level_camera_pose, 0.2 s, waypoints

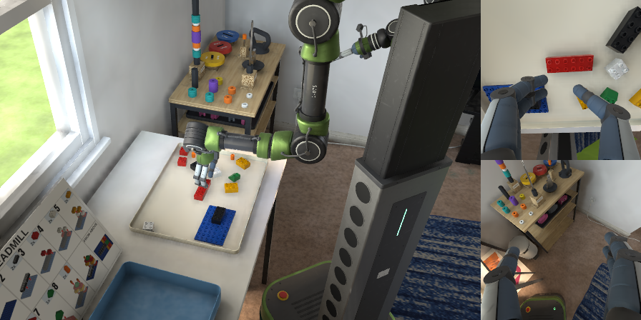R 449 838 1694, -33 69 65, 89 0 45, 126, tips 0 -75 146, 12 74 147, -12 74 147. L -77 1080 1220, -1 100 -2, 41 2 91, 39, tips 0 28 145, 12 -28 146, -12 -28 146. Base. Camera 1166, 2 63 78, 100 -4 0
R612710674467569565589500545126t500500500i500500500m500500500 L481770555499600498541502591039t500500500i500500500m500500500 B500500500

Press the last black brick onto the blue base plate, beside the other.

L476770570498600499557502582043t500503501i500498500m500498500
